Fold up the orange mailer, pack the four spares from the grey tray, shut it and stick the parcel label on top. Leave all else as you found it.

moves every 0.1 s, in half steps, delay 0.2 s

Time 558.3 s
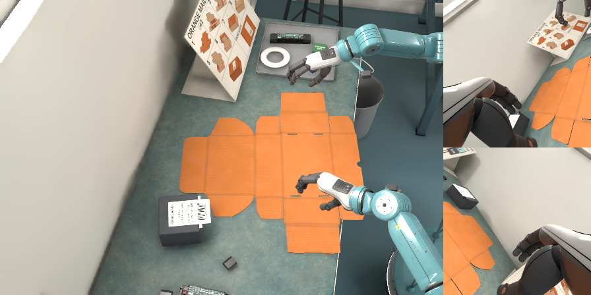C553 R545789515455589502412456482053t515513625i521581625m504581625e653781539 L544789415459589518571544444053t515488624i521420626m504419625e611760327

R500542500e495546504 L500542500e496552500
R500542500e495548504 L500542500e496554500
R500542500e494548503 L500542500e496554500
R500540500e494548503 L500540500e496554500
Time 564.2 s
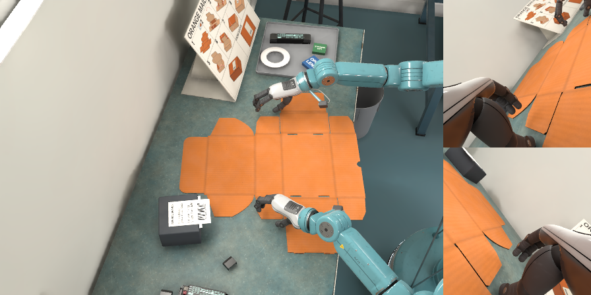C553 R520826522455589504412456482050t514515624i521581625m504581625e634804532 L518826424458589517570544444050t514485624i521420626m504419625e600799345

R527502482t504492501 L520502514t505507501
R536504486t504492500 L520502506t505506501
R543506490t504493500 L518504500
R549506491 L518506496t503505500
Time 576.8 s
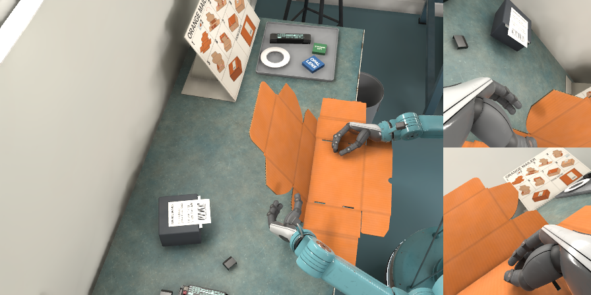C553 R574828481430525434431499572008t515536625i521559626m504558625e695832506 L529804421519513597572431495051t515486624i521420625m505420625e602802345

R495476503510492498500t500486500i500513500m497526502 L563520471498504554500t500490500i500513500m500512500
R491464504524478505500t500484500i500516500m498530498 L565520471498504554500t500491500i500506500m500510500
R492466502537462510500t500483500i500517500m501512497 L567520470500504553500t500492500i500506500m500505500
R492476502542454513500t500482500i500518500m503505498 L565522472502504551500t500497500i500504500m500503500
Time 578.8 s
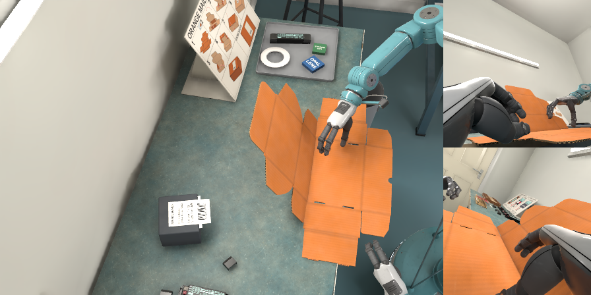C553 R569822479487590459433462436077t515501625i521592626m504593626e645776559 L589826397486526596554583486008t515465625i521441625m504441625e675827354

R493512489544454512500 L516568525500506551500e452518523
R495518489542456513500 L517568547504506551500e447514512
R496528491535464510500 L518558570508508541500e449510510
R497538495520482506500 L518534588511510522500e460510515
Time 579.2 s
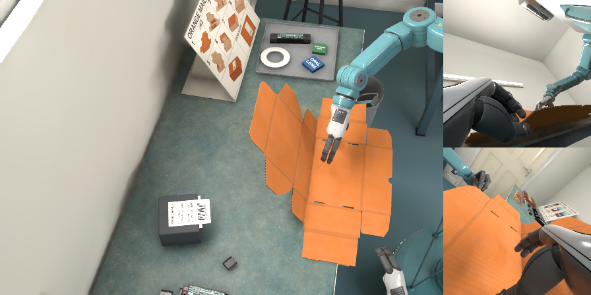C553 R567825478488598486463482409077t515501625i521592626m504593626e634772552 L594839400480519596518597484008t515465625i521441625m504441625e669829358

R500536500 L518514603513512505500e475510533
R503530503 L517504609516514496500e481512552
R501528506498500499500 L513502610517514494500e480512564
R499528506t501501500i500501500 L513502610517512494500
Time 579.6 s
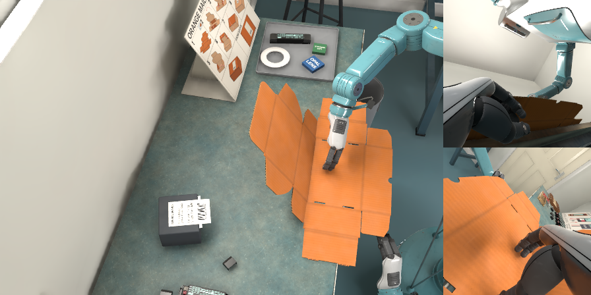C553 R566829476483599501479497402079t515499624i521592626m504593626e628771548 L598846417483506598498600493008t515465625i521441625m504441625e661831362

Rt501506500i500498500m500499499 L512500594514510497500
Rt501510501i500494501m500497500 L506500552
Rt501512501i500493500m500496500 L499500515
Rt500509501i499494500m500498500 L496500501500500498500
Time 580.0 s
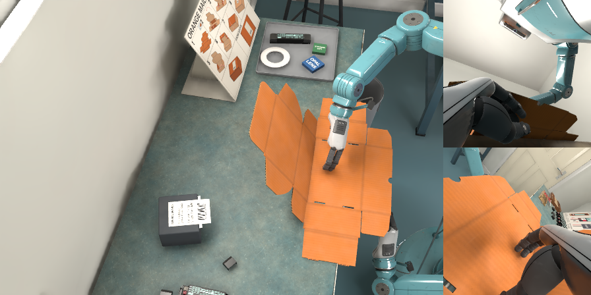C553 R566829476483599502479498402078t515499624i521593626m504593625e628771547 L602846440492494600501600506008t515465625i521441625m504441625e656833377

Rt500507501i500496500m500501500
Rt500505501i500498500 L500488500498498500500
Ri500499501 L510456498490490502500
Rt500504500m500501500 L514426497482482502500e586490453
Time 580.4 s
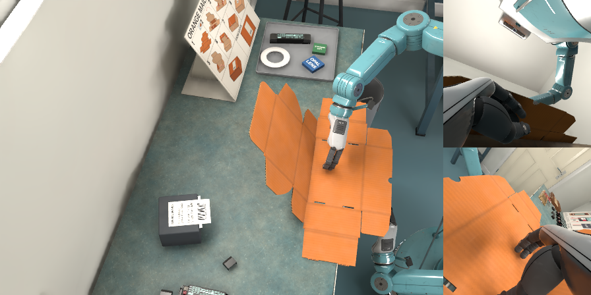C553 R566829476483599502479498402076t515500624i521591625m504590625e628771547 L602846442493493600502600507008t515465625i521441625m504441625e655833378

Rt500503500i500501500 L502408500481478505500m500499501e574484438
L487408505479478507500e542484433
L474424510475478508500m500497502e511486432
Rm500501500 L466440512471480509500m500496501e493490444
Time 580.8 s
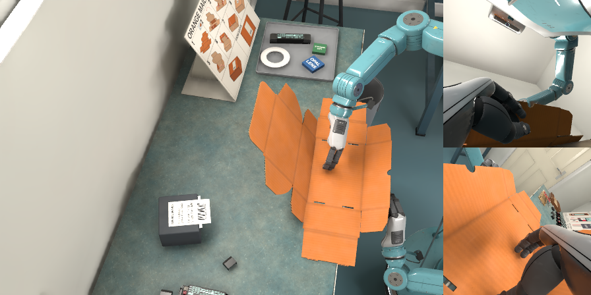C553 R566829476483599501479498402077t515500624i521591626m504591625e628771547 L604833441482504598499600496007t515465625i521441625m504444624e669832370

L456454512471480509500e483494463
L452464513472478504500m500495502e478498474
Rt500502501 L456476512477478491500m499495502e480496474
L463484511485478481500e481494472
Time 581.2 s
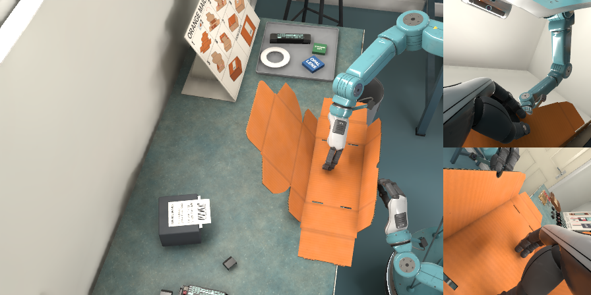C553 R566829476483599502479498402077t515500624i521592625m504592625e628771547 L597820443467522592495597475007t515465625i521441625m504443625e669829358

L469490509490478474500m499493503e475490463
L474496510493478471500e455484447
L476496512496482472500m500494502e412468420
L478494509497484476500
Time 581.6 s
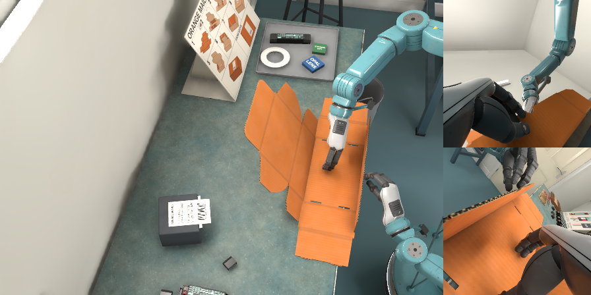C553 R566829476483599502479498402077t514500624i520592625m504592625e628771547 L589817445457538582511592463008t515465625i521441625m504442625e664828351

L474498504497482476500
L470506503493478471500
L470510505490478467500
L471512507490480467500m499499501
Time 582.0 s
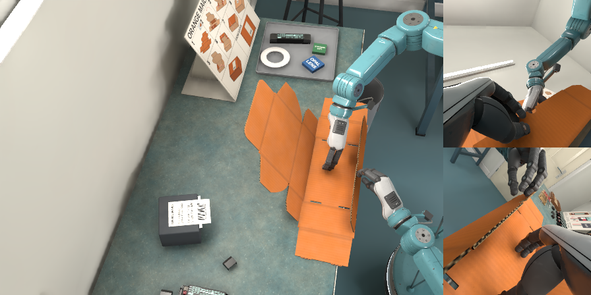C553 R566829476483599502479499402077t514500624i520592625m504592625e628771547 L585816447455548575532587463009t515465625i521441625m504440626e639817334

R503528505 L471512507492480467500
L473512508492480467500m500502500
L479510507492484475500
Lm500503499
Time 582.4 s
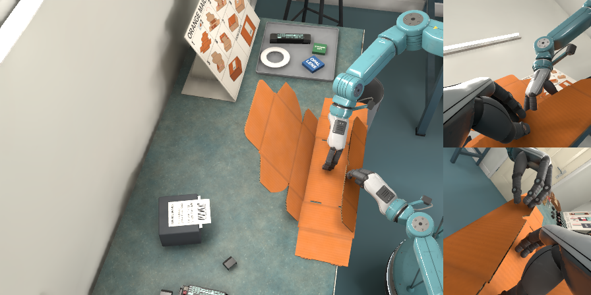C553 R566829476483599502479498402077t514500624i520592625m504592625e628771547 L579818447458563566557574466010t515465625i521441625m504437627e624813335

L498504500501502506500m500504499
L507502496505514523500
L513500493509524537500m500504499
L517496494510528543500m500503499
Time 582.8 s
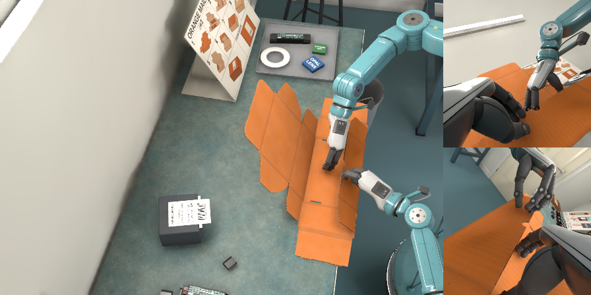C553 R566829476483599502479499402077t514500624i520593625m504592625e628771547 L578818448460568562565568468010t515465625i521441625m504438626e621813338

L519498495510526535500
L522494499512520524500e596546517
L522490497514516515500e646574563
L520500487511506495500m499498500e681574598
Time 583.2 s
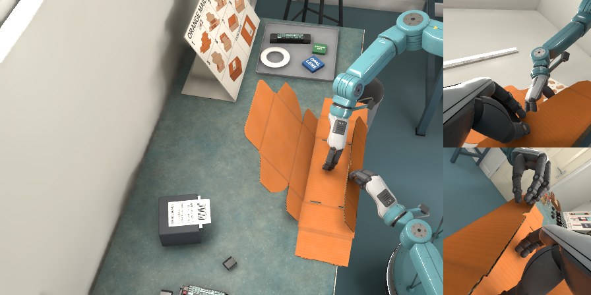C553 R566829476483599502479498402077t514500624i520592625m504592625e628771547 L581816447455551573539585464007t515465625i521441625m504444625e632815333

L521510475508494473500e661542594
L523512474509488459500m500498501e628514575
L525508476514488456500
L527508475518488453500e588488543
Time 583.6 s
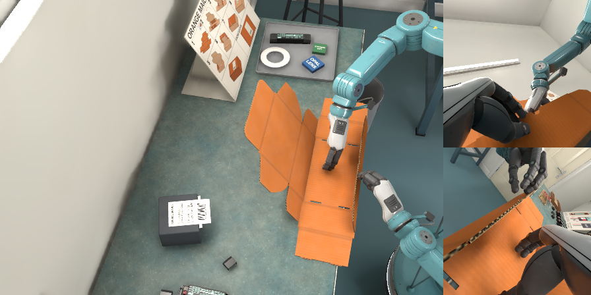C553 R566829476483599502479498402077t514500624i520593625m504592625e628771547 L587815444460546579539587470008t515465625i521441625m504442625e664827349

L527510475518488453500m500499500e576480527
L525510474516494455500e553478506
L519508469514504456500e518482473
L512506462513512458500
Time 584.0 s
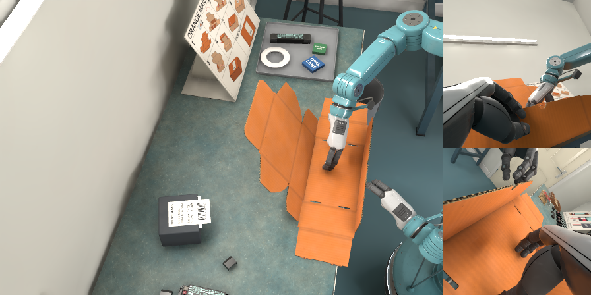C553 R566829476483599502479499402077t514500624i520592625m504592625e628771547 L593817438469548582568571484008t515465625i521441625m504441625e683825358

L507508457513514458500m500501500
L503508458512514456500t500505500i500495500m500496500
L497512460510516457500t500507500i500494500m500494500
L488514458511516458500
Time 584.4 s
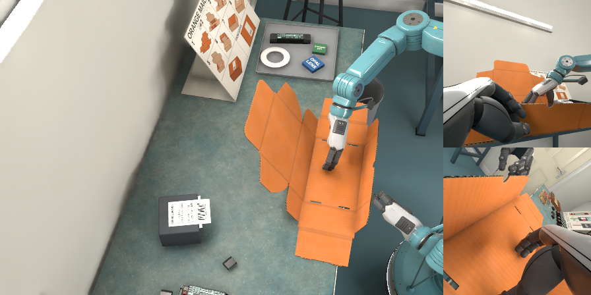C553 R566829476483599502479498402077t514500624i520592625m504592625e628771547 L597818431489547588586548485008t515465625i521441625m504441625e685821351

L484514457511516458500m500496500
L484514457511514458500
L484514457511514458500m500499500
L486512464510512465500m500501500
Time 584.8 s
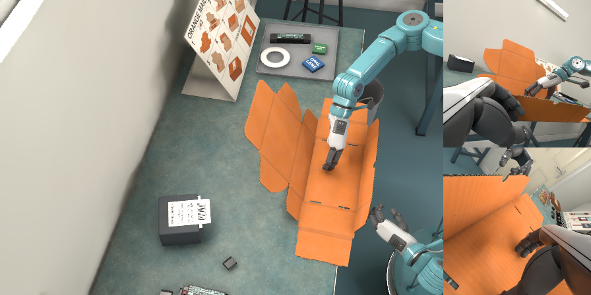C553 R566829476483599502479498402077t514500624i520592625m504592625e628771547 L597821421513539591595521478021t515471625i521436625m504435625e677819340

L490506482m500501500
hold
L499502502
hold
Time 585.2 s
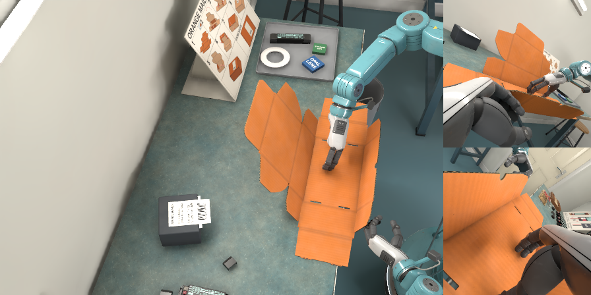C553 R566829476483599502479498402077t514500624i521592625m504592625e628771547 L595822414528527592596500471021t515472625i521435625m504435625e670817333

L498502500500496498500
L497500497500488498500
L497500495500482500500
L496500493500480500500
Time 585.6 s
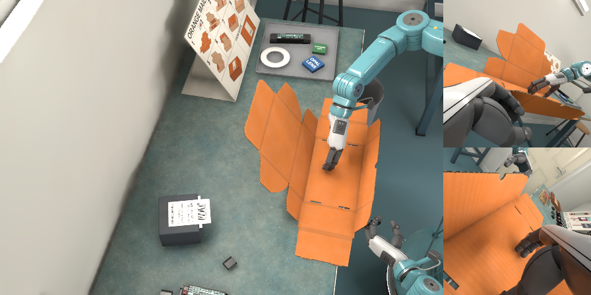C553 R566829476483599502479498402077t514500624i521592625m504592625e628771547 L595822414526527593596500473021t515472625i521435625m504435625e671817333

L478500495t500504500i500495500m500496500
L443500501500502500500
L424502516500512500500t500504500m500496500e402528504
L434502534500512500500t500507500i500492500m500493500e407526515
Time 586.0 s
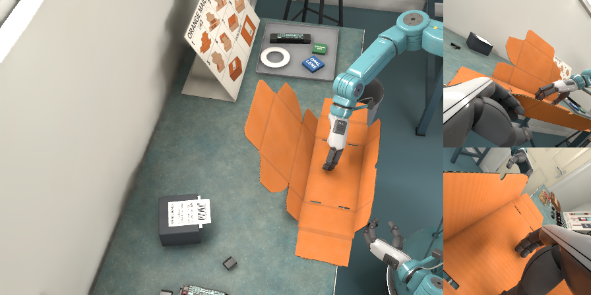C553 R566829476483599502479498402077t514500624i520593625m504592625e628771547 L592822413516527595599500483025t515473625i521433625m504433625e676816335

L458500549t500504500i500496500m500496500e438522523
L483502557498496499500t500508500i500490500m500491500e474520529
L496504561498490499500t500503500i500495501m500497500
L498502560500488500500t500506500i500489501m500494500
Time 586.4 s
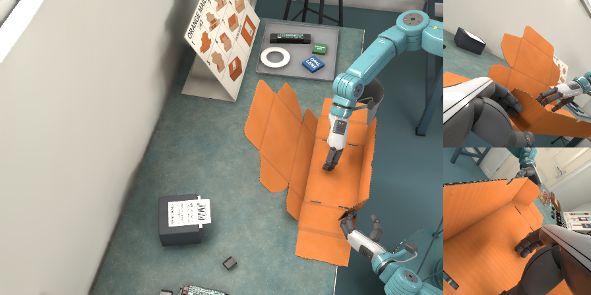C553 R566829476483599502479498402077t514500624i521592625m504592625e628771547 L581822420522527594597500477037t515479625i521428625m504427625e658822337

L495500557500490500500t500498500i501498501m500503500
L497500550i501502500
L501500541t500493500i500506500m500505500
L505502532t500499499i500506499m500499500
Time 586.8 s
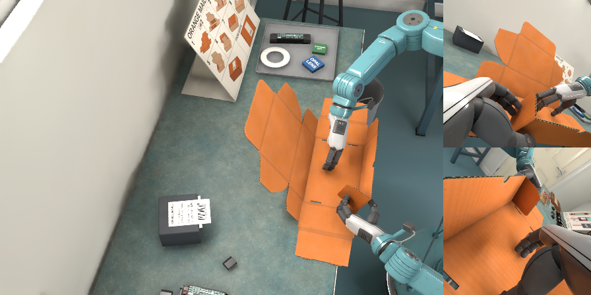C553 R566829476483599502479498402077t514500624i521592625m504592625e628771547 L580822432516528595599500484046t515483625i521420626m504424625e657826346

L505502523i500510500
L506502515t501499500i500507500m500501500
L502502510t501492499i499502499m500504499
L500502508t501490499
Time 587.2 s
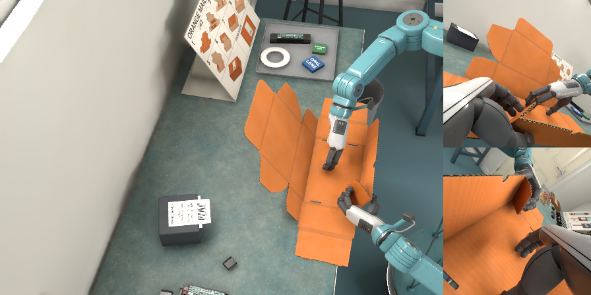C553 R566829476483599502479498402077t514500624i521592625m504592625e628771547 L581822438516528595599500484039t514481624i522430626m504424625e657829351

Lt501489498i500501499m500504499
Lt501492499i500504499m500503500
L499502502t500494499i500506499m500503500
Lt500494499i500506499m500503500
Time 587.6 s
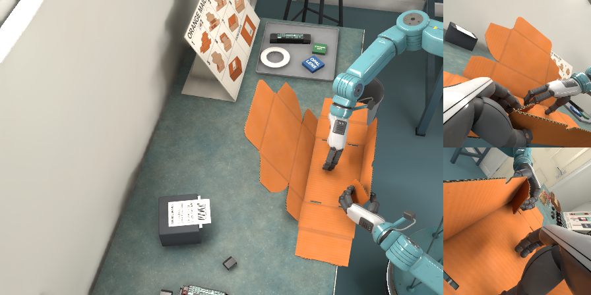C553 R566829476483599502479498402077t514500624i521592625m504592625e628771547 L582822439516528595599500484029t515474623i521430625m504429624e658829352

L496502501t500492498i500505499m500503499
L491502498500498500500t500491498i500505499m500503499
L488502493500496500500t500490498i500505499m500503500
L485502487500494500500t500490498i500505499m500503500
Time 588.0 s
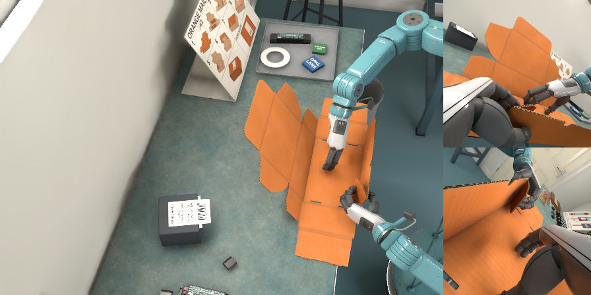C553 R566829476483599502479498402077t514500624i521592625m504592625e628771547 L582822439516528595599500484021t515470623i521435624m504432624e658829352

L484502483500492500500t500496499i500502500m500501500
L487502478500490500500t500502500i500498500m500498500
L492502473500488500500t500501500i500499500m500499500
L495502470500488500500t500501500i500499500m500498500
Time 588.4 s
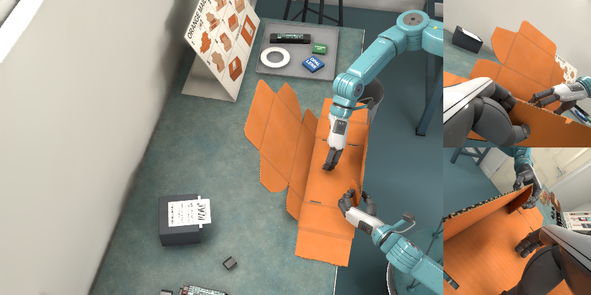C553 R566829476483599502479498402077t514500624i521593625m504592625e628771547 L580822436511527596599500489016t515468623i521438624m504435624e658829352

L499502467500492500500t500498500m500500499
L502502463t500499500i500499500m500499500
L489502453t500502501i500495502m500502502
L463504437t501494499i500501500m500499501e477480452
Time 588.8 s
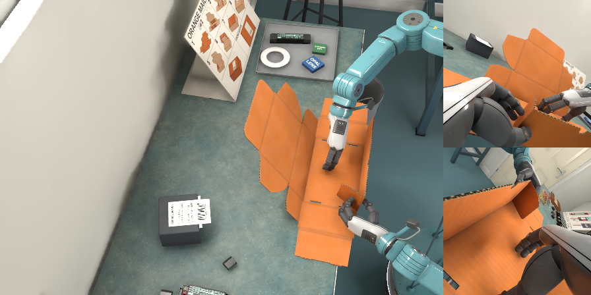C553 R566829476483599502479498402077t514500624i521593625m504592625e628771547 L579822429504527596600500496021t515471624i521436624m504433623e663827350

L434506435500504498500t501485496i500508498m500503499e447482457
L413504452500508500500t502478493i499514496m500506498
L400502468498512500500t499506501i500496501m500498501
L396502477498514500500t499514504i500493503m500499502
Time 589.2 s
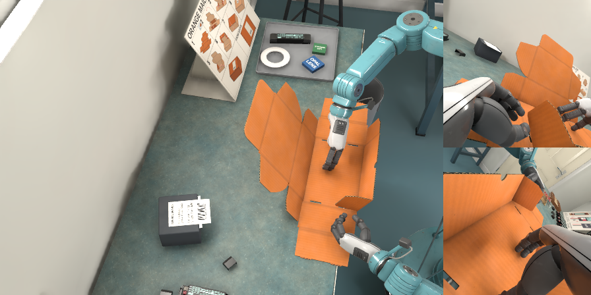C553 R566829476483599502479498402077t514500624i521592625m504592625e628771547 L570822417506527596600500493009t516461622i521440623m504435624e658823340

L395500483500514500500
L393502492500514500500
L393502500498514499500
L394502510498514499500
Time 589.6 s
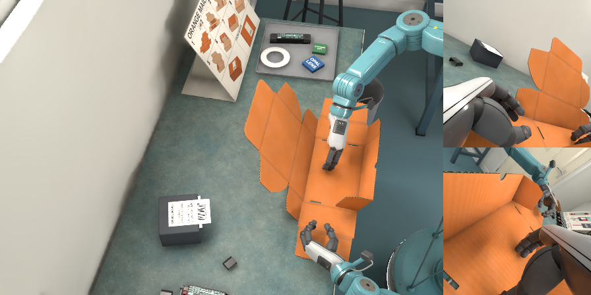C553 R566829476483599502479498402077t514500624i521593625m504592625e628771547 L549822412517527595598500483020t515470624i521435626m504435626e636821341

L399502517498514500500
L408502519500512500500
L416504518498510500500
L435504538498508499500
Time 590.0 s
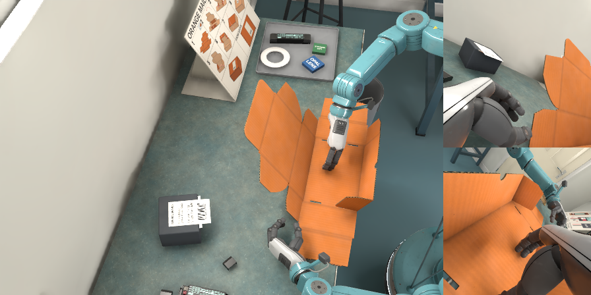C553 R566829476483599502479498402077t514500624i521593625m504592625e628771547 L528822414528527592596501471021t515471624i521435626m504435626e611814352

L457502563498506499500
L477504553
L489504523
hold
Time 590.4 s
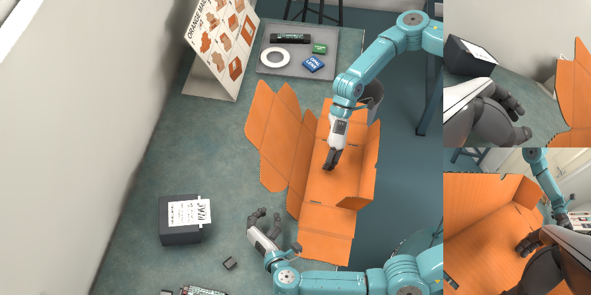C553 R566829476483599502479498402077t514500624i521593625m504592625e628771547 L517822423534527590594500465021t515471624i521435626m504435626e594802366

L498504500
L499504502
L510504524
L526506551t500501500i500499500m500499500
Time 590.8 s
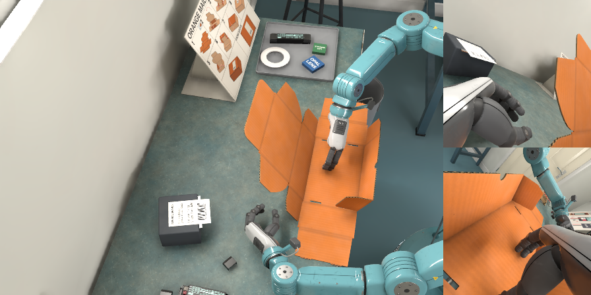C553 R566829476483599502479498402077t514500624i521592625m504592625e628771547 L516822424533528590594500465021t515471624i521435626m504435626e593801368

L547506534500496500500t500504500i500496500m500496500
L564504493500488500500m500496500
L572502481500486500500t500504500i500496500m500496500
L566500503502488500500t500510500i500492500m500492500
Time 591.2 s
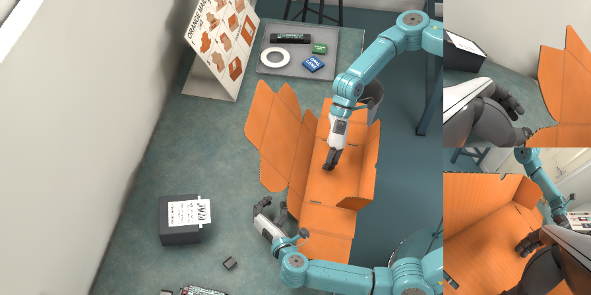C553 R566829476483599502479499402077t514500624i521593625m504592625e628771547 L524823431531528591595500468025t515473624i521433626m504433626e599809366

L554500529502496500500t500507500i500496500m500496500
L541502546502506500500t501512500i500493500m500493500
L533502554502512500500t501507500i500498500m500498500
L533502552500512498500t501512500i500493500m500493500
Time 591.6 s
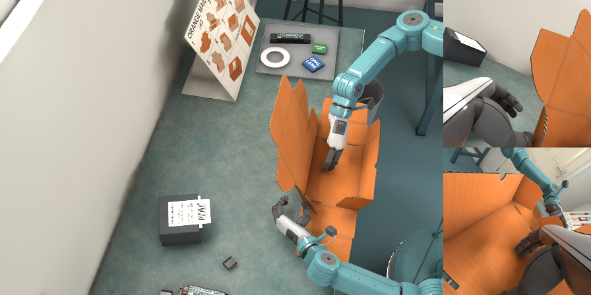C553 R566829476483599502479498402077t514500624i521592625m504592625e628771547 L537822432525528593597500474038t514479624i521426626m504426626e615819357

L531502546500508498500t501503501i500501500m500501500
L526504541500504500500t501499501
L518502535t500491500i500506499m500506499
L509502531t500499500i500501500m500506500
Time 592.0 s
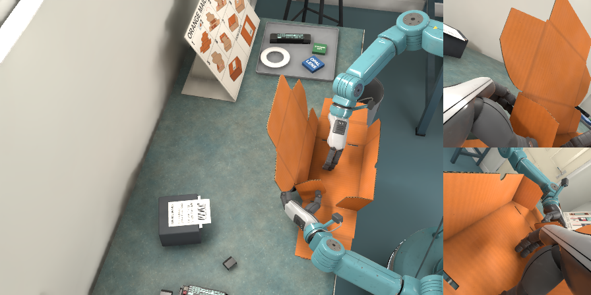C553 R566829476483599502479498402077t514500624i521592625m504592625e628771547 L544822442532528591594500467051t515489625i521422626m504423626e616821360

L502502524t500501500m500510500
L500502518t500494500i500504500m500501500
L498504511t501488498i500507499m500499499
L499502506t501486498i500509499m500500499
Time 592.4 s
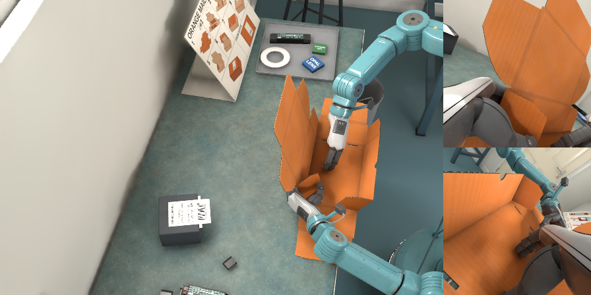C553 R566829476483599502479498402077t514500624i521592625m504592625e628771547 L546822448532528591594500467044t515486625i521423626m504431626e617822363

Lt501489498i500510498m500504499
L499502502t500492499i500510498
Lt500493499i500509498m500505499
Lt500492498i500509498m500504499
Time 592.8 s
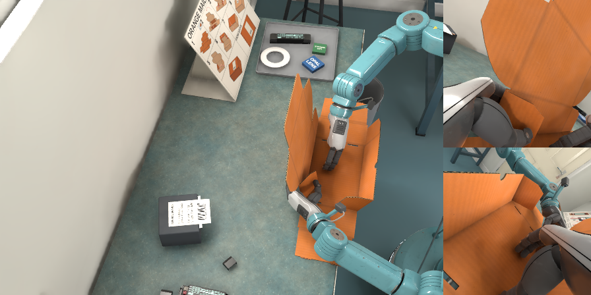C553 R566829476483599502479498402077t514500624i521592625m504592625e628771547 L546822449532528591594500467026t516473623i521431625m504432624e617822364

L498504499t500492498i500509498m500505499
L501504494500504500500t500492498i500509498
L501504487t501493499i499509498m500504500
L500502484500504498500t501493498m500504499
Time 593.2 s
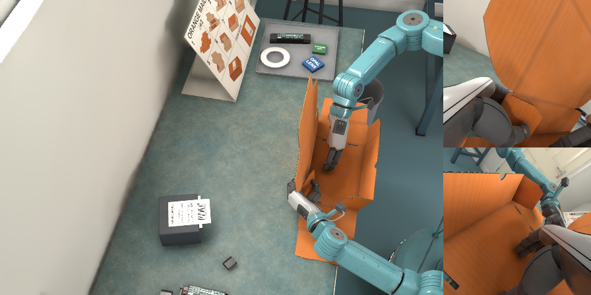C553 R566829476483599502479498402077t514500624i521593625m504592625e628771547 L547822449532528591594500466014t516466622i521437624m504437623e617822364

L497502480500508498500t500498499i500502499m500502499
L495502477500512500500t500503500i501498500m500499499
L488502474500512500500t499503501m500500499
L479500472500510500500t500502500i500499500m500499500
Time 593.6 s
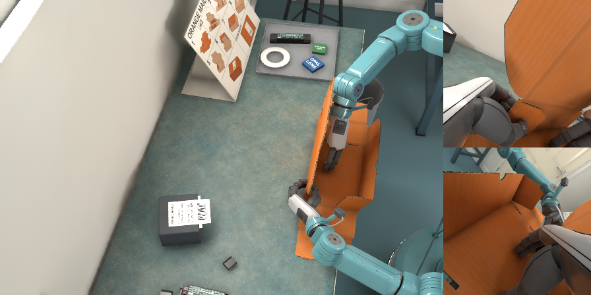C553 R566829476483599502479498402077t514500624i521593625m504592625e628771547 L547823445537528589592500462008t516462621i521439623m504438624e616821362

L473500471500508500500m500501500
L470500470t500501500i499500500m500499500
L479498454t500504500i500496500m500496500
L498492429500498500500t500514502i500487501m500487501
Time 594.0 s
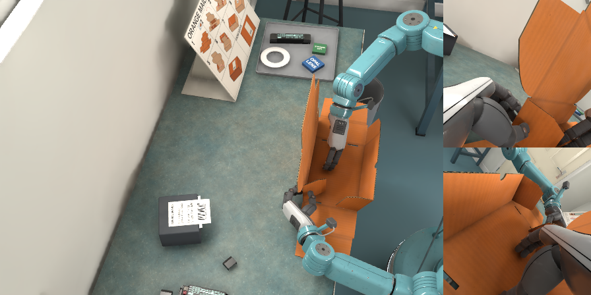C553 R566829476483599502479498402077t514500624i521592625m504592625e628771547 L543822439543527586590500455013t516465621i521436624m504437623e612818362

L527482424504494499500t500520503i500480501m500483502
L558472441512490499500t500523502i500480501m500481501e573520434
L569460480518486500500t500505501i500499501m500498501
L558452519520484499500t500503500i500501500m500499500
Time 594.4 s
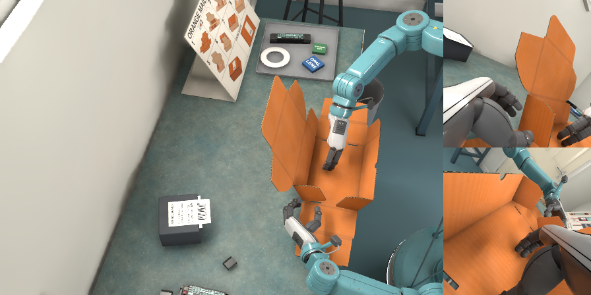C553 R566829476483599502479498402077t514500624i521592625m504592625e628771547 L546819425540526588591501458045t515481624i521420625m504422625e614818354

L539448553522484499500t500506500i500496500m500495500
L522450575522484499500t500514500i500487500m500487500
L509462566516488500500t500517500i500486500m501484500
L502482534t500516500i500487500m501483500
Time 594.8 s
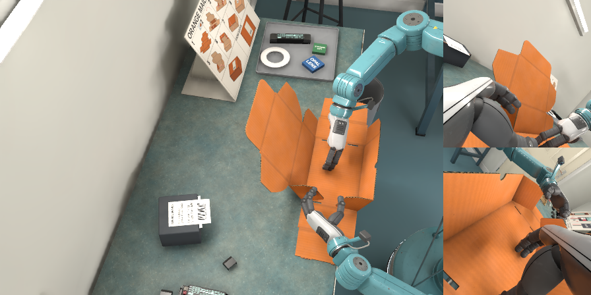C553 R566829476483599502479498402077t514500624i521592625m504592625e628771547 L557808430529512595595507470061t515491624i521414626m504415625e629823349

L498496509502498500500t500517497i500483496m500483498
Lt500518493i500482492m500483494
Lt500516491i500482489m500487493
Lt500517490i500479486m500484489
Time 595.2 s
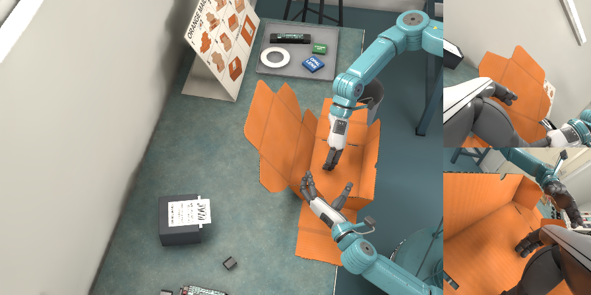C553 R566829476483599502479498402077t514500624i521592625m504592625e628771547 L557804437525507597596508475096t515513623i521394624m504393624e630825353

Lt497513490i500486488
Lt500508493i500493493m500489492
hold
L497502503500500498500t501502498
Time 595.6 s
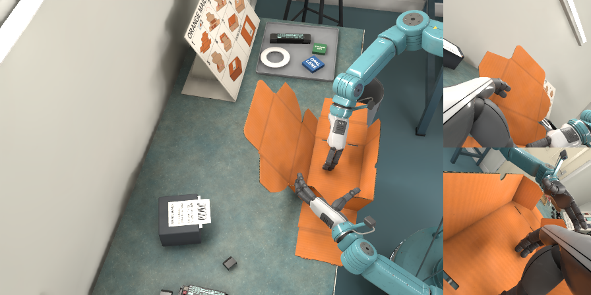C553 R566829476483599502479498402077t514500624i521593625m504592625e628771547 L557804437525507597596508475096t514532611i521373610m504376613e630825353

L500508518496500482500t500501499
L504516534492500465500
L511514528491498469500
L519506510
